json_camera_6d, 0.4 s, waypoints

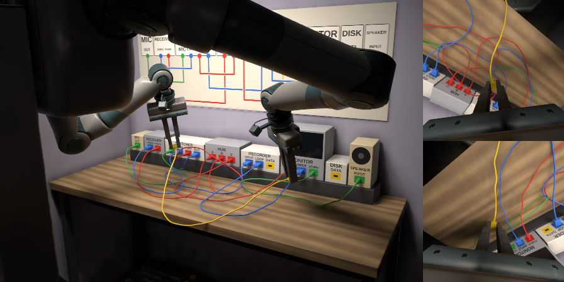R 239 106 1202, 24 86 44, -29 -37 88, 16. L -131 12 1421, 12 84 52, -98 20 -9, 16. Base. Camera 515, -3 -97 -24
{"right": {"position": [0.239, 0.106, 1.202], "rotation": [-0.927, 0.341, -0.157, -0.287, -0.374, 0.882], "gripper": 0.016}, "left": {"position": [-0.131, 0.012, 1.421], "rotation": [0.182, 0.499, -0.847, -0.975, 0.201, -0.091], "gripper": 0.016}, "base": [0.000, 0.000, 0.000]}

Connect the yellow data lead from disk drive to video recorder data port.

{"right": {"position": [0.306, 0.099, 1.221], "rotation": [-0.794, 0.415, -0.445, -0.572, -0.260, 0.778], "gripper": 0.000}, "left": {"position": [0.025, 0.036, 1.390], "rotation": [-0.142, 0.498, -0.855, -0.979, 0.056, 0.195], "gripper": 0.000}, "base": [0.000, 0.000, 0.000]}
